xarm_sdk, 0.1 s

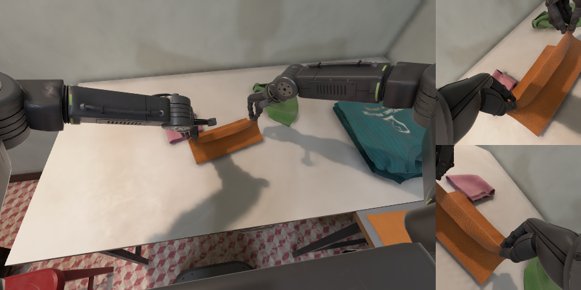R 589 -208 888, -13 4 -99, 90 42 -10, 0, tips 13 30 105, 19 43 106, 7 44 105, -11 38 102, -23 40 92. L 532 1 889, -11 -7 -99, -99 6 11, 0, tips 14 -34 105, 19 -46 107, 3 -44 104, -10 -39 102, -23 -41 92. Base. Head -9 54. Camera 126 -12 1398, 57 -9 -81, -15 -99 0
right.set_servo_cartesian([588.6, -208.1, 887.5, -174.1, -5.3, 114.3])
right.set_gripper_position(3)
right.move_thumb(13.3, 30.5, 105.2)
right.move_index(19.1, 42.8, 105.8)
right.move_middle(6.6, 43.9, 105.2)
right.move_ring(-10.7, 37.8, 102.4)
right.move_little(-22.7, 40.3, 92.1)
left.set_servo_cartesian([532.2, 1.4, 889.0, 173.9, -4.6, -92.8])
left.set_gripper_position(0)
left.move_thumb(13.7, -33.9, 104.8)
left.move_index(19.3, -46.2, 106.6)
left.move_middle(3.2, -44.4, 103.9)
left.move_ring(-10.3, -39.3, 102.5)
left.move_little(-23.0, -40.9, 91.7)
base.move(0.0, 0.0, 0.0)
head.move(-8.6, 54.3)

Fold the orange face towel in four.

right.set_servo_cartesian([618.8, -199.9, 862.2, -171.2, -5.1, 114.1])
right.set_gripper_position(0)
right.move_thumb(16.6, 64.4, 87.4)
right.move_index(15.2, 23.7, 95.7)
right.move_middle(4.6, 34.4, 100.2)
right.move_ring(-10.7, 37.7, 102.4)
right.move_little(-22.8, 40.2, 92.1)
left.set_servo_cartesian([562.0, 11.2, 863.6, 170.7, -4.8, -92.5])
left.move_thumb(17.1, -65.7, 86.5)
left.move_index(15.3, -25.0, 96.3)
left.move_middle(3.4, -39.3, 100.8)
left.move_ring(-10.3, -38.7, 102.4)
left.move_little(-23.1, -40.9, 91.7)
